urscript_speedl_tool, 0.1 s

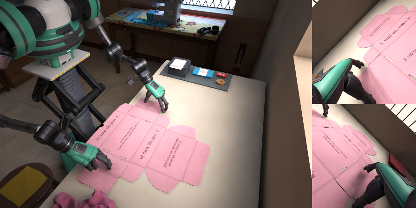R -238 673 408, 8 100 0, 98 -7 -16, 96, tips 15 -12 123, 24 105 124, 6 106 125, -10 40 66, -21 39 60. L -7 675 750, -4 100 4, -84 -6 53, 96, tips 15 12 123, 23 -106 124, 6 -106 125, -10 -40 66, -21 -39 60. Base. Camera 697, 0 66 75, 100 0 0

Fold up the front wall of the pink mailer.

speedl(in_tool([-0.001, -0.001, 0.014, 0.00, 0.00, 0.00]), a=5) # right
rq_move(0) # right
set_thumb([0.000, 0.000, 0.000]) # right
set_index([0.000, 0.000, 0.000]) # right
set_middle([0.000, 0.000, 0.000]) # right
set_ring([0.000, 0.000, 0.000]) # right
set_little([0.000, 0.000, 0.000]) # right
speedl(in_tool([-0.001, -0.002, 0.016, 0.00, 0.00, 0.00]), a=5) # left
rq_move(0) # left
set_thumb([0.000, 0.000, 0.000]) # left
set_index([0.000, 0.000, 0.000]) # left
set_middle([0.000, 0.000, 0.000]) # left
set_ring([0.000, 0.000, 0.000]) # left
set_little([0.000, 0.000, 0.000]) # left
set_base([0.000, 0.000, 0.00])
